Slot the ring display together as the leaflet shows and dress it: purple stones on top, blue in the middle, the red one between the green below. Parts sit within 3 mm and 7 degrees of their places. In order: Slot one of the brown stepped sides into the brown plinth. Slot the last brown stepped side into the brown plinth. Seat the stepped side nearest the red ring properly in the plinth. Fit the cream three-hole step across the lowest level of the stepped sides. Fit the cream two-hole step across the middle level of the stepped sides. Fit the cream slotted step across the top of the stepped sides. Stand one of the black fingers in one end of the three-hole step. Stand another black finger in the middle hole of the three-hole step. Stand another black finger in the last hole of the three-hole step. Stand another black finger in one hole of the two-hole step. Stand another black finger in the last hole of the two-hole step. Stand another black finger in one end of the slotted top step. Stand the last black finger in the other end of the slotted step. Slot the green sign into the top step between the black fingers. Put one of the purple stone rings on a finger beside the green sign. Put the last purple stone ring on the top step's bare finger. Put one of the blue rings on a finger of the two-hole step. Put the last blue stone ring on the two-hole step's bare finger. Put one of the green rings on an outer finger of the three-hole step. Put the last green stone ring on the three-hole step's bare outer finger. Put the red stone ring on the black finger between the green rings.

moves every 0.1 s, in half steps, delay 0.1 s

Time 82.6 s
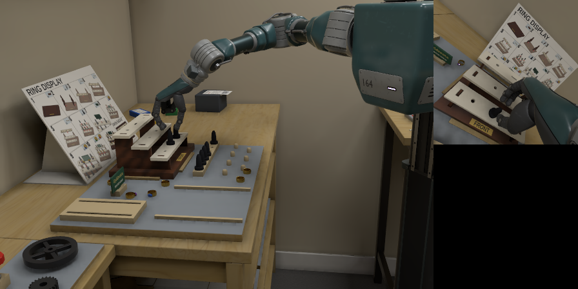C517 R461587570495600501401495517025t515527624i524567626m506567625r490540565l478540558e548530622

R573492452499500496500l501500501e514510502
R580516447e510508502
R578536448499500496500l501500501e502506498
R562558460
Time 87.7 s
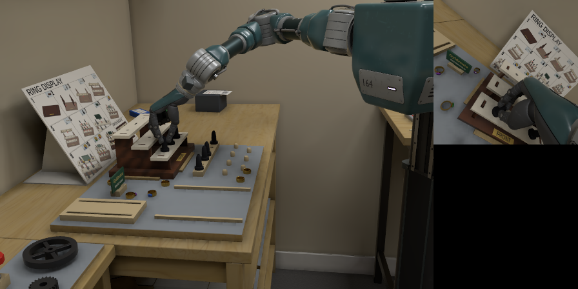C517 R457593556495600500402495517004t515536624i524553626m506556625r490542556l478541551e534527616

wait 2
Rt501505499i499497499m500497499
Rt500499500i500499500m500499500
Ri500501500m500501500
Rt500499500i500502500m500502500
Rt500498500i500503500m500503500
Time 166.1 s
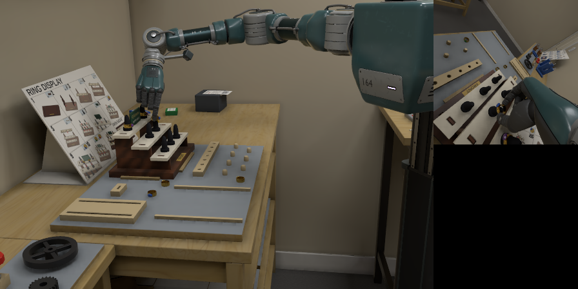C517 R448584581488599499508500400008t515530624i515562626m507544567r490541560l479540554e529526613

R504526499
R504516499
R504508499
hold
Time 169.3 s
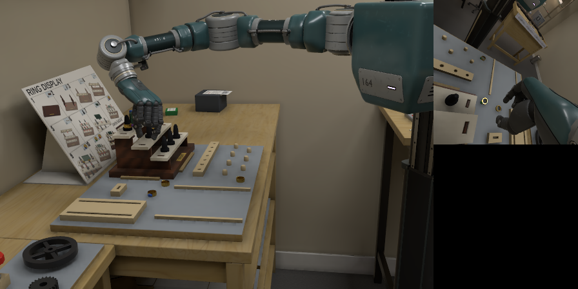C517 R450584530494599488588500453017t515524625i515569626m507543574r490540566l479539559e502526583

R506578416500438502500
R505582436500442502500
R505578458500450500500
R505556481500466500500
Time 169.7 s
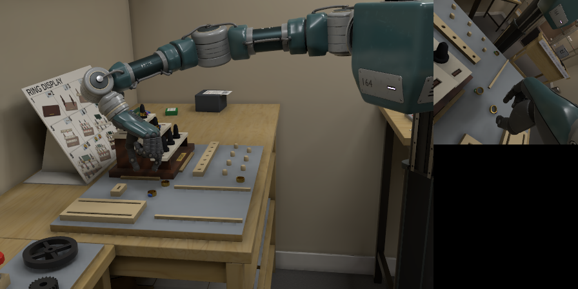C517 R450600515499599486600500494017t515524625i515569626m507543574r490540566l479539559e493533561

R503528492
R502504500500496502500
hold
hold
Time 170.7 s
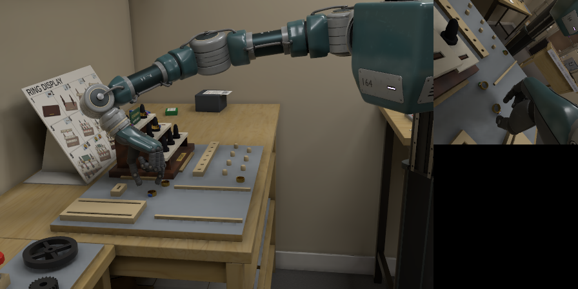C517 R452606513501599486600500505017t515524625i515569626m507543574r490540566l479539559e493537556

R505534497
R503514496
R504500501
hold
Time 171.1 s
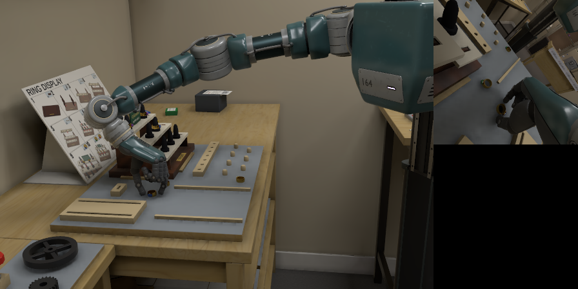C517 R453612513501599486600500504017t515525625i515569626m507543574r490540566l479539559e493540555

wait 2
Rt500504500i500496500
Rt500506500i500494500
R502498498t500507500i500493500
Rt501506499i501492499
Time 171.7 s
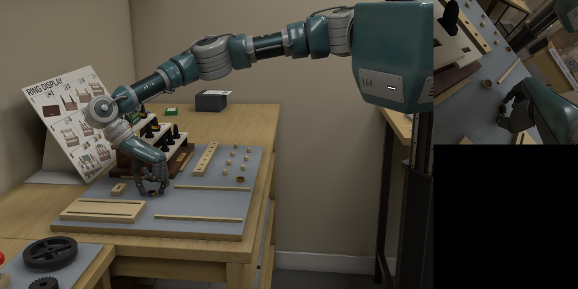C517 R453612513501599486600500504014t515527625i515568626m507543574r490540566l479539559e493540555

Rt500506499i501492499
Rt501504499i501494499
Rt500506499i501492498m500500497r500500498l500501498
Ri501493498r500500497
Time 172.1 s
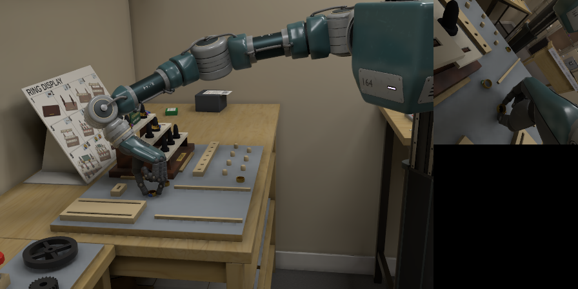C517 R453612513501599486600500504008t515530625i515564626m507543574r490540566l479539559e493540555

Rm500500497l501500497
Rt501506498m500500497r500500497l500500498
hold
Rm500500497l500501498
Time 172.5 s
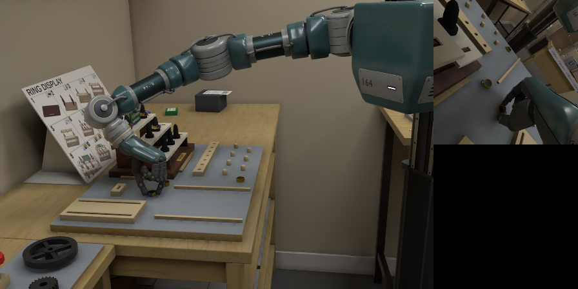C517 R453612513501599486600500504008t515530625i515563626m507544570r490540562l479539556e493540555

R504494501500496500500r499501498
R503468505500480500500
R500438510500460502500
R498412524500442502500
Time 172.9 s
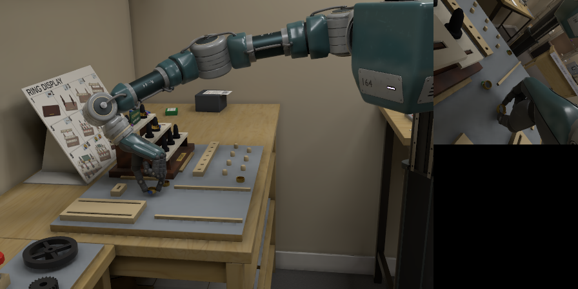C517 R453609513502599486599500513008t515530624i515563626m507544568r490541560l479540554e493539555

R495404542502432500500e496436501
R492406561502426500500
R489414575502424500500e505412521
R489426587502424498500e513412533
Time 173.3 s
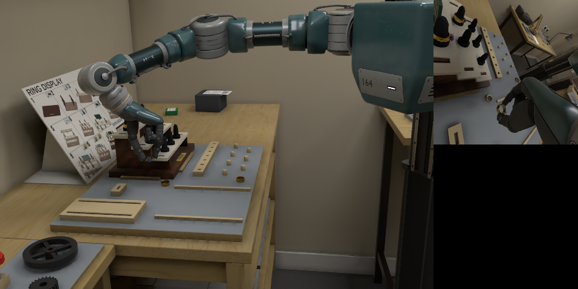C517 R452591523507599488582501557008t515530624i515563626m507544568r490541560l479540554e492527557

R488434593502426498500e519422544
R487446599500426500500
R486456605500426500500
R486470607502426500500
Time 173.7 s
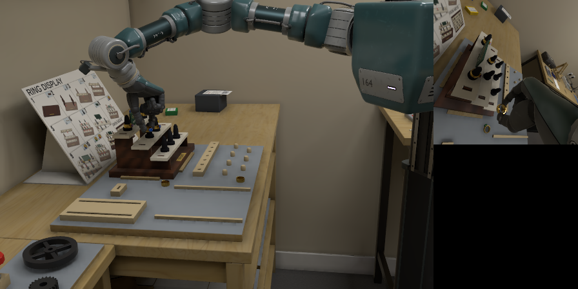C517 R449578543512599493542501591008t515530624i515563626m507544568r490541560l479540554e496511567

R487482603502428500500
R490504583502436500500
R494518562502450500500
R497518532502470500500
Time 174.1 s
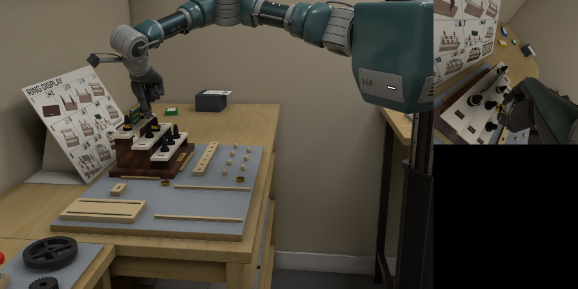C517 R447577562514599500497501600008t515530624i515563626m507544568r490541560l479540554e504508584

hold
hold
hold
hold
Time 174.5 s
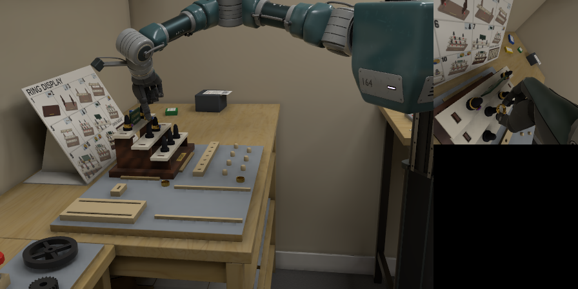C517 R446578565514599502488500599008t515530624i515563626m507544568r490541560l479540554e506509588

hold
hold
R502498500
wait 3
R504506499
R504514499
R504524499
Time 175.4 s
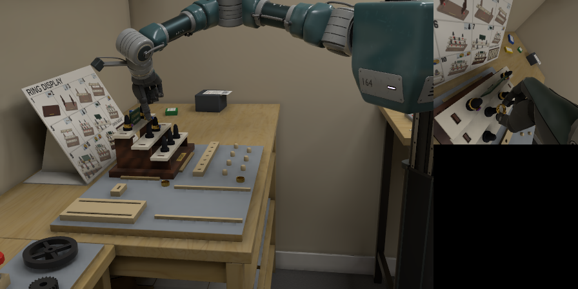C517 R446579565514599502488500599008t515530624i515563626m507544568r490541560l479540554e506509588

R502530498
R502536498
R502534498
R502526500
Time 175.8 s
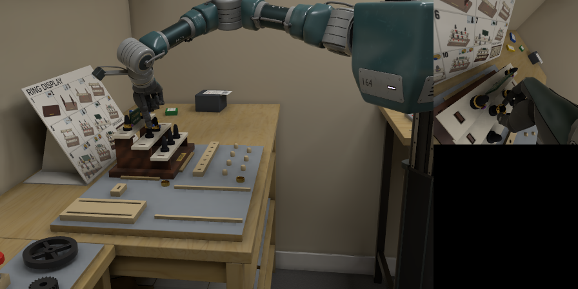C517 R446585565514599502488500599008t515530624i515563626m507544568r490541560l479540554e505512587

R502516500
R504506499
hold
hold
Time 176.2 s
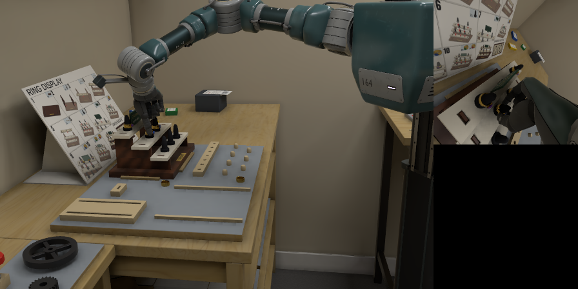C517 R446589565514599502488500599008t515530624i515563626m507544568r490541560l479540554e505513587

hold
Rt501504499i501496499
Rt500501500i500499500
Rt500499500i500501500
Rt500499500i500501500
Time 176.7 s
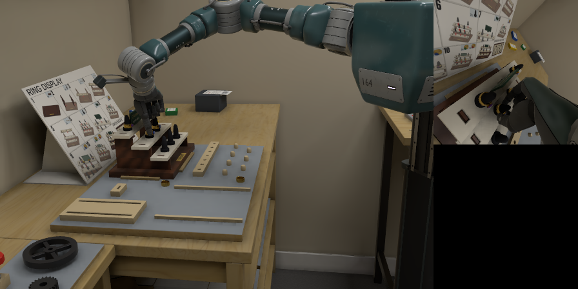C517 R446589565514599502488500599009t515530625i515563626m507544568r490541560l479540554e505513587

Rt500498500i500502500
Rt500498500i499502500
Rt500495500i499506500m500500501r500500501l500500501
Rt500495500i500507500m500500502r500499503l500499502
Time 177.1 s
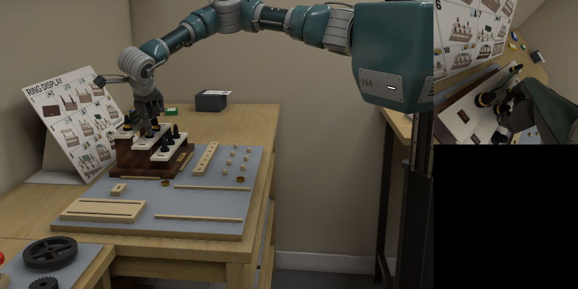C517 R446589565514599502488500599012t515527625i515565626m507544568r490541560l479540554e505513587

Rr500498503l501498503
Ri500502499m500500502r500499503l501499503
Rm500500502
Rm499500504r500500502
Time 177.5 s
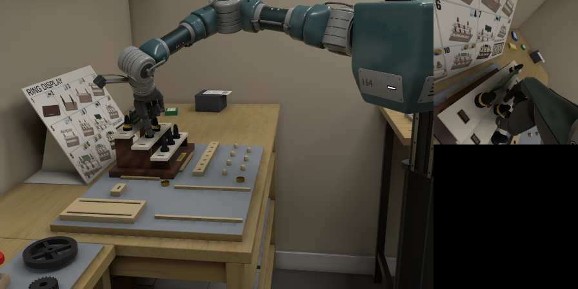C517 R446589565514599502488500599020t515523625i515571626m507544570r490539563l479539558e505513587

R502492498m499500502r500500502l500500501
R502468500m500500502l500500501
R504442503m500500502r500501501l500500501
R508436514500490502500
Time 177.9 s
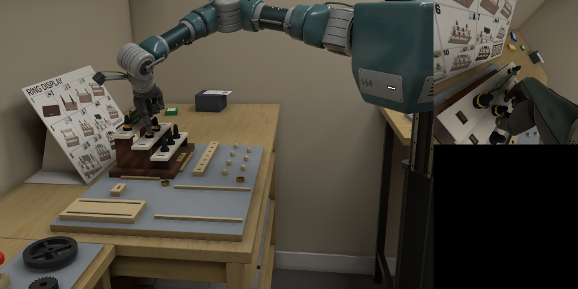C517 R446585565514599502488500599020t515522625i515572625m506543573r490540565l479539559e505512587

R515448529500478502500m500500501
R526468559499464504500
R535486581497454506500
R539504594497446506500e603562611
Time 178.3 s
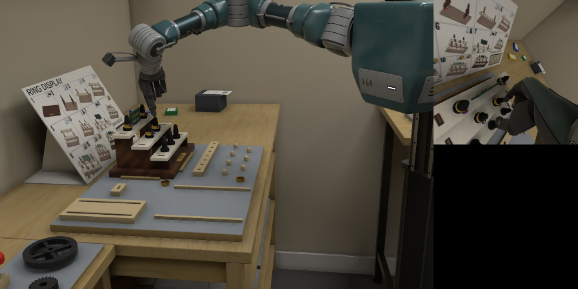C517 R449576574511599503470500596020t515522625i515572625m506543574r490540566l478539559e512510596

R539518594497444506500e616584605
R539528594497444506500
R538538590497444508500
R533552581497442508500
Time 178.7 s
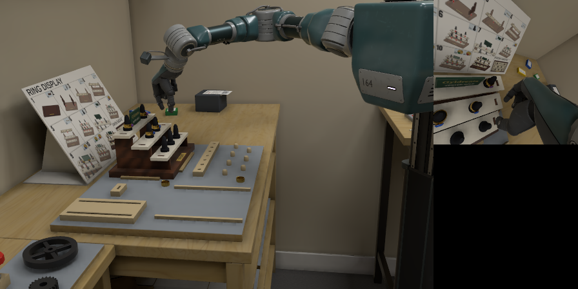C517 R457581593506600504436501577020t515522625i515572625m506543574r490540566l478539559e536525617

R530566572495442505500
R524578559493444503500
R519586546493446503500e573532512
R514582527495454503500e546520506
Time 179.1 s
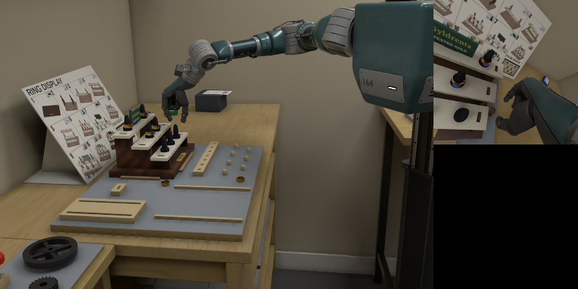C517 R462595607502600502411501546020t515522625i515572625m506543574r490540566l478539559e559536625

R506566511495464503500e522500504
R504538501495478503500
R502514498498492502500
R502502498
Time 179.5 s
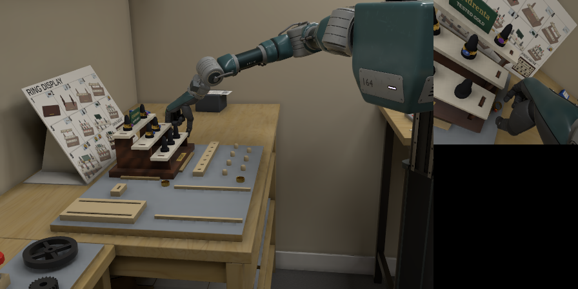C517 R463606609500600499403500525020t515522625i515572625m506543574r490540566l478539559e565538626

hold
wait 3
R501498496
hold
R501500496
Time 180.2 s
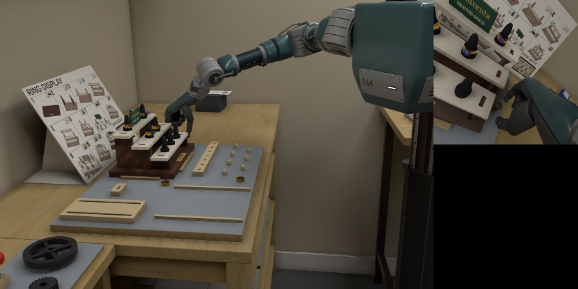C517 R463606609500600499403500526020t515522625i515572625m506543574r490540566l478539559e565538626

hold
hold
hold
R492510501e480484499
R481522503e462476496
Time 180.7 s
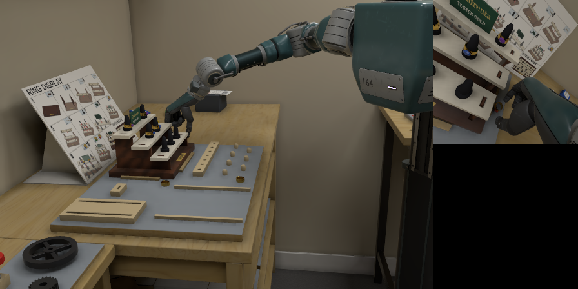C517 R463606609500600499403500526020t515522625i515572625m506543574r490540566l478539559e565538626

R484532501e460472495
R494532499500498500500e468480495
R503522496
hold
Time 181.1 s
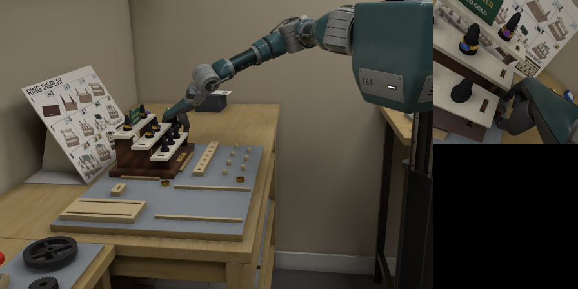C517 R460612610500600499403500525020t515522625i515572625m506543574r490540566l478539559e558533625

hold
R502500498
hold
Rt500505500i500496500
hold
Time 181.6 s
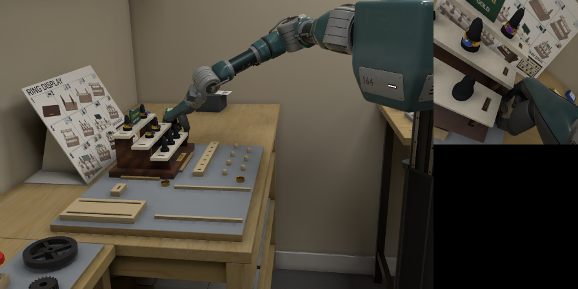C517 R460613610500600499403500525020t515523625i515572625m506543574r490540566l478539559e558533625

Rt500506500i500495500
Rt500507499i500495500
Rt500507499i500495500
Ri500495500
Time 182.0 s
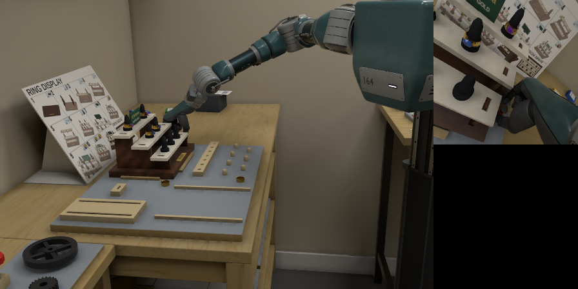C517 R460613610500600499403500525013t515527625i515566625m506543574r490540566l478539559e558533625

Rt501503499i501497499
Rt501505499i501495499m500500497r500500498l501501498
R506488499500504500500r500500497
R511462498500510500500t500507499i500494499m500500497r500500497l501500497
R525450494500520500500m500500497r500500497l500500498
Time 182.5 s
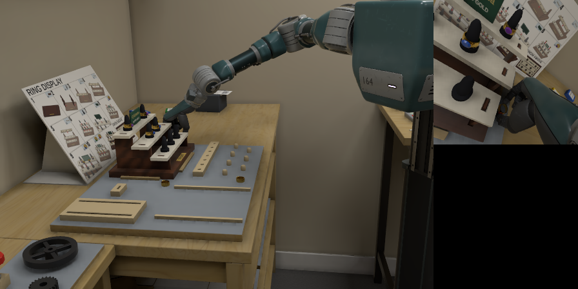C517 R460612610500600499404500527011t515528625i515565626m506543572r490540564l479540558e558533625

R546458490500532500500t500506499i500495499m500500497l500500498
R563480488500538500500t501505499r500501498
R569496487500540500500
R565514489500540500500t501506498i501494498m500500499l500501499
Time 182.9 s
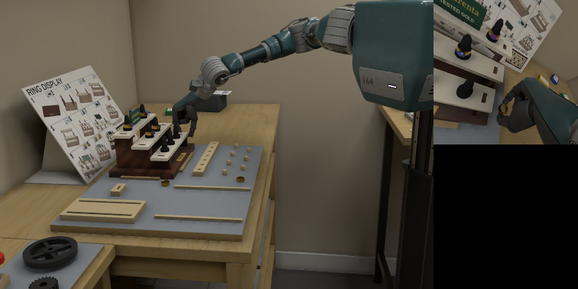C517 R469605608499600499412500547011t515528625i515565626m507544569r490541561l479540555e566534626

R553530489500538498500
R536532492500530498500
Rt500506499i501495499
hold
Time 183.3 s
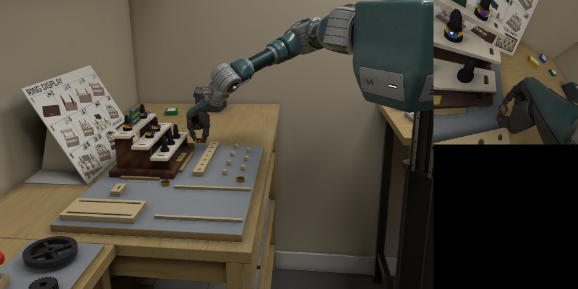C517 R479610606499600499425500567011t515528624i515565625m507544568r490541560l478541554e569535626

hold
hold
R502506500498500500500
R502512500496500501500e498490502
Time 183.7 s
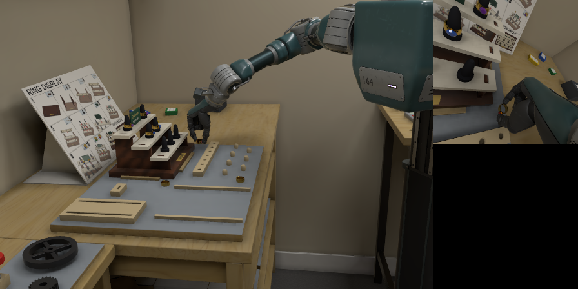C517 R479610606500600499426500567011t515528625i515565625m507544568r490541560l478541554e568535626

R502512498e494488501
R501508496e490488500
R501504496
R502506498
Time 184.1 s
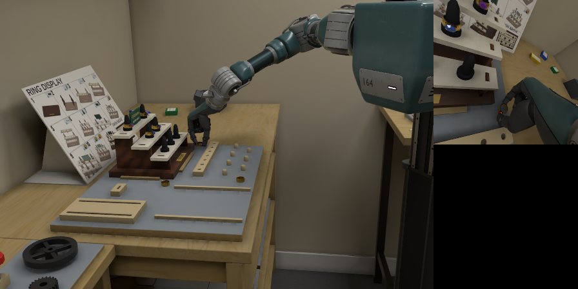C517 R479613606499600497426501567011t515528625i515565625m507544568r490541560l478541554e567533626

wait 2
Rt500504499i500496499
Rt500501500i500499500
Rt500499500i500501500
R502498498t500499500i500502500
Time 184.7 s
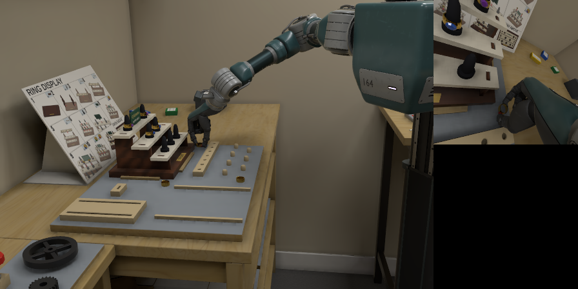C517 R479613606499600497426501567012t515528625i515565625m507544568r490541560l478541554e567533626

Rt500498500i500502500
Rt500498500i500503500
Rt500495500i500504500m500500501r500500501l500500501
R500498498m500500502r500500502l500500502
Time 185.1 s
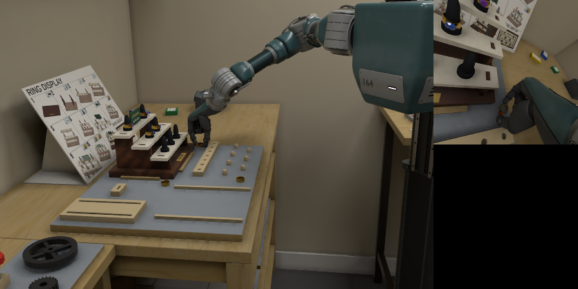C517 R479613606499600497426501567015t515525625i515568625m507544568r490541560l478541554e567533626

Rt501498500m500500505r500500503
Rl500500502
R500494498500498500500m500500503r500500502
R501468496500490500500m500500502r500500502l500500501
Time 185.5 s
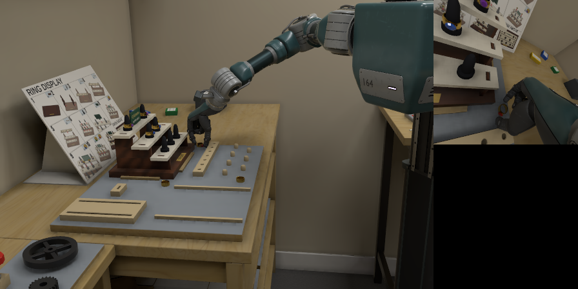C517 R479613606499600497426501567020t515522625i515571625m507543572r490541563l478541557e567533626

R500440490502480498500l500500501
R497418471504468499500e528498503
R492412452505460497500r500499501e512502500
R485418431504456499500l501499501
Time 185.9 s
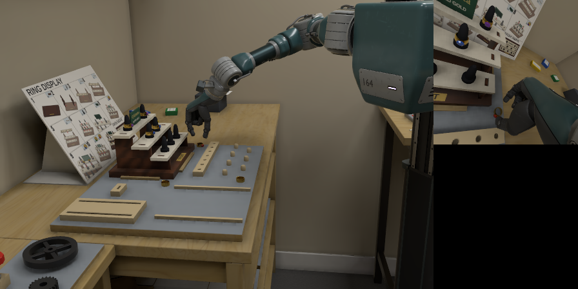C517 R478603604500600498418501557020t515522625i515571625m507543574r490541565l478540558e571532627

R482432418504454499500
R480446405506454499500
R477458399506454499500l500499501
R478472393504454499500
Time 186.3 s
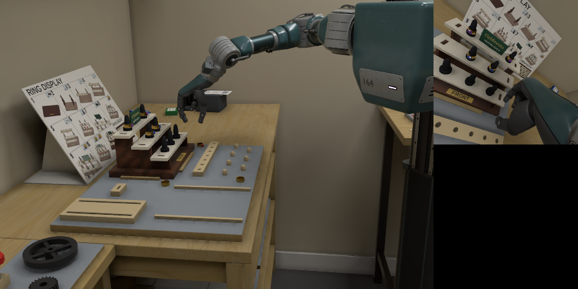C517 R475588589501600502404500528020t515522625i515571625m507543574r490540566l479540559e567531627

R478482391504454499500
R478490391504456501500
R478498393504456501500
R478510393504456501500
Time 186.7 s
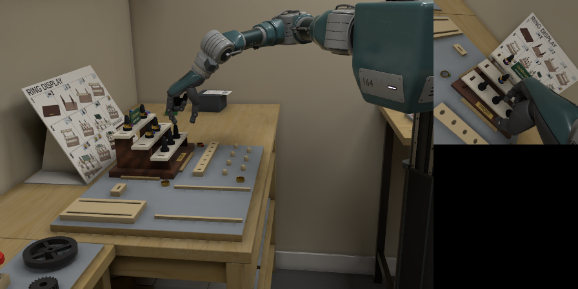C517 R469584568500600507400501497020t515522625i515571625m507543574r490540566l478539560e552528624

R480518393504454503500
R481530395504454503500
R482542404504454503500
R484558414504456503500e434500460
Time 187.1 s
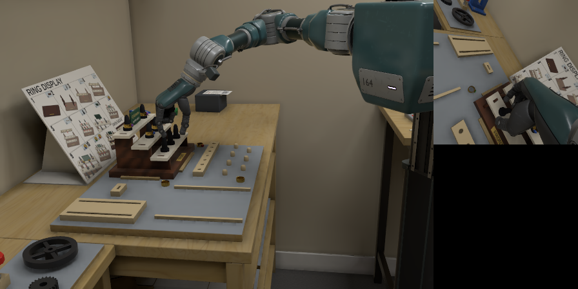C517 R464588546497599510406501465020t515522625i515571625m507543574r490540566l478539560e536527617

R488570429503456505500e442502462
R494572452501462504500e460504471
R498564475501470504500
R503538492500484502500
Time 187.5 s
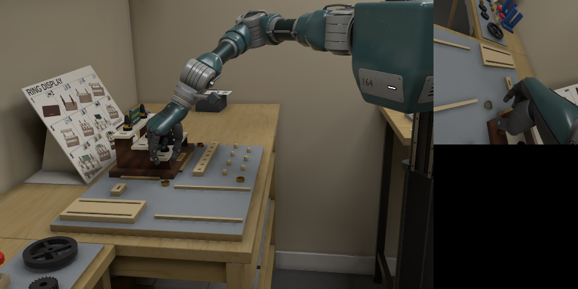C517 R460601532492599511421501439020t515522625i515571625m507543574r490540566l478539560e523527609

hold
hold
hold
hold
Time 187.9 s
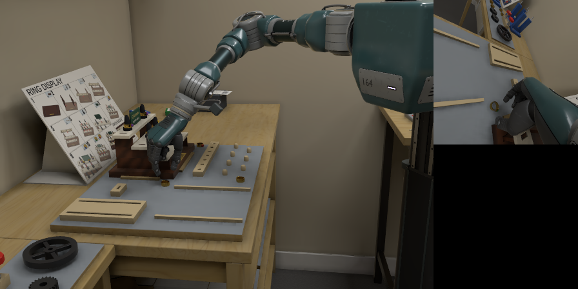C517 R460606531491599510425500433020t515522625i515571625m507543574r490540566l478539560e522528608

R500512488t500503500i500498500
R499524480t500507499i500495499m500500498r500500498l501501498
R499534480t500502500i500499500m499500500r499500500l501500500
R499532492i500499500r500500501
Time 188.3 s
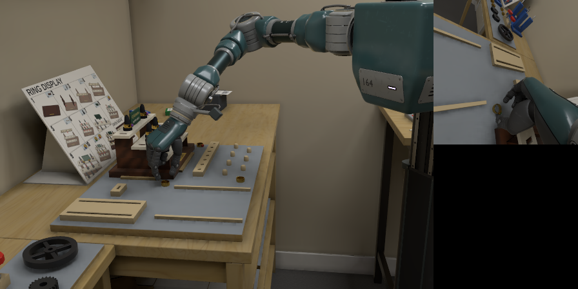C517 R459609528491599510425500433014t515526624i515568625m507543573r490540565l479539559e520529606

R502522498m500500501l500500501
hold
hold
Rt500499500
hold
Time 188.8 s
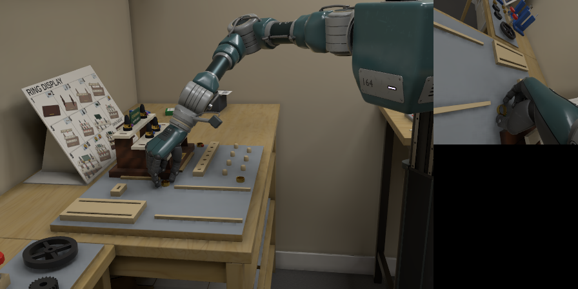C517 R459613528491599510425500433015t515525624i516569625m506543574r490540566l479539560e519530605

Rt500505500i500496500
hold
Rt500506500i500495500
R502498498t500507499i500495500
Rt500507499i500495500
Rt500502500i500499500
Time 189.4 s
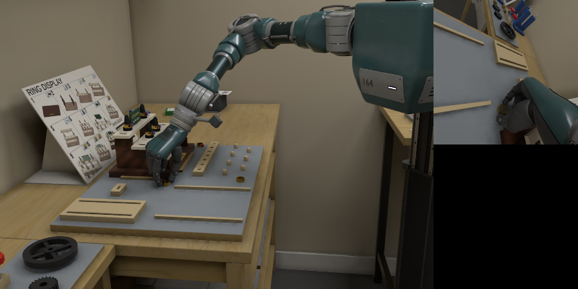C517 R460613528491599510425500434009t515529625i516564626m506543574r490540566l479539560e519530605

Rt501505499i501496499m500500499r500500499l500500499
Rt501506498i501495498m500500497r500500497l500500497
Rt501508498i501493498
Rm500500497r500500497l501500497
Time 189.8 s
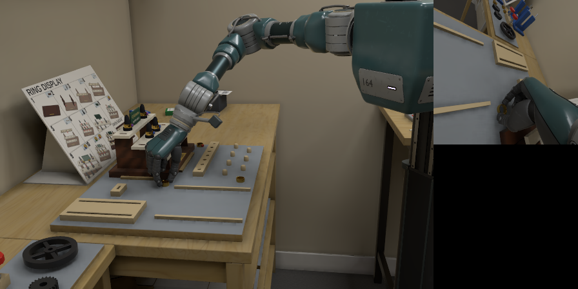C517 R459613528491599510425500433008t515530625i516563626m506543573r490540565l479539559e519530605

Ri500494499m500500497r500500497l501501498
Rm500500497
hold
Rt500506499r500501499l500500499
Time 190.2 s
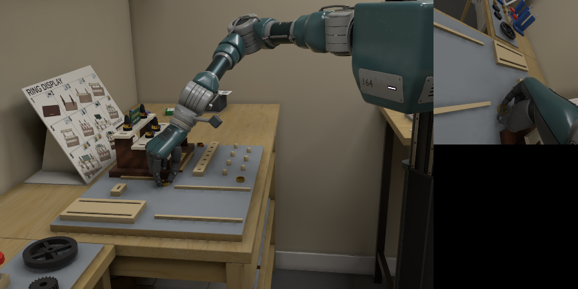C517 R459613528491599510425500433007t515531625i515563626m507543569r490540561l479540555e519530605

R502492500500510500500
R502478500500530500500
R502462500500550500500
R502452502500564500500
